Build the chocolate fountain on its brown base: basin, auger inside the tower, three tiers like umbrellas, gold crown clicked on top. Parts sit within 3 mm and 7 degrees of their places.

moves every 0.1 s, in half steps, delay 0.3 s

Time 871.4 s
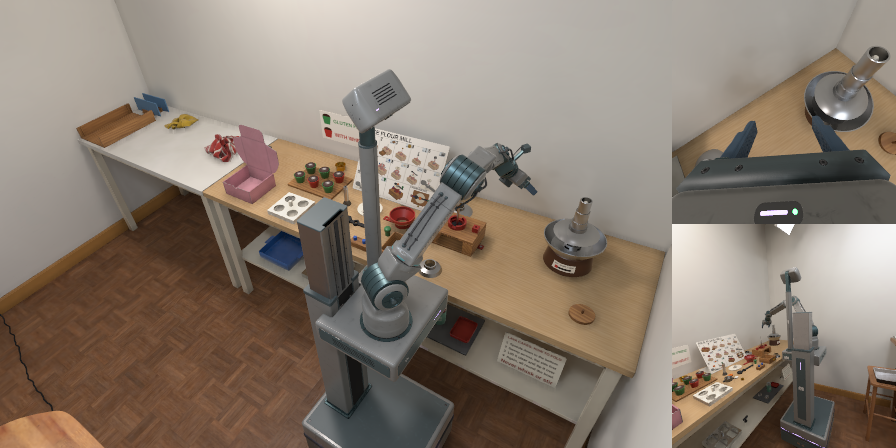C540 R648751587561575524539498408079e570676501

R422464579496482507500
R423464577496484507500
R422466579496484507500
R420472580499482506500
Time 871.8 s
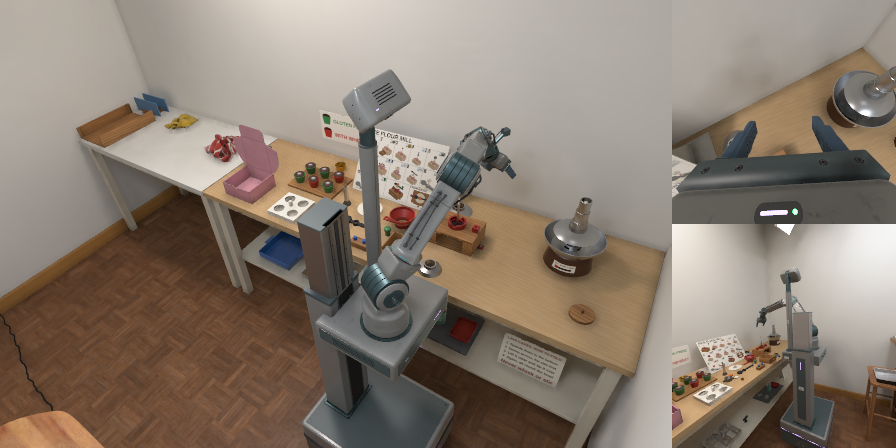C540 R632743603554578530550498414079e568676505

R420486580498482508500
R422502579496482507500
R428532574497484505500
R439558562499486504500
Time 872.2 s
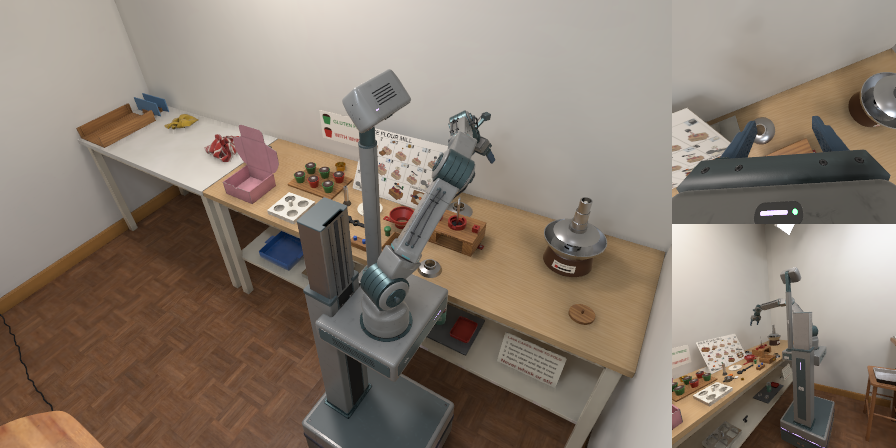C540 R616737620547582534561499420079e566679513

R457582543499490504500
R473600529
R486610515500498502500
R492612506
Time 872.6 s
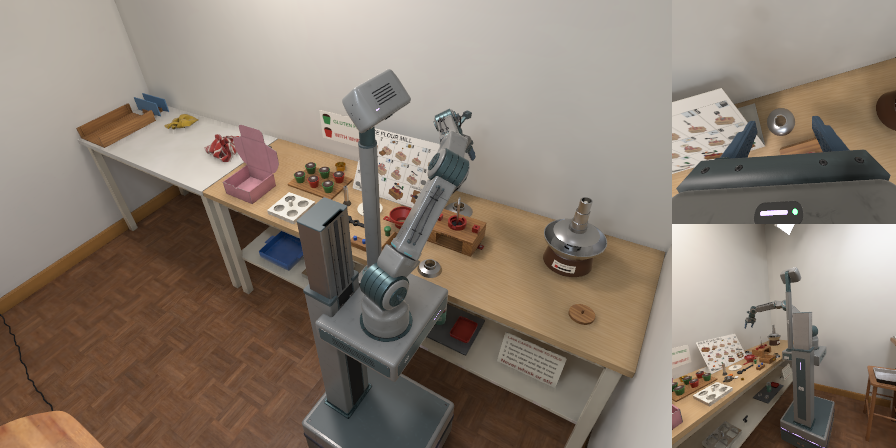C540 R602745634539584537569500427079e565684524

R500612500
R500614500
R500612502
R501610502e516548528
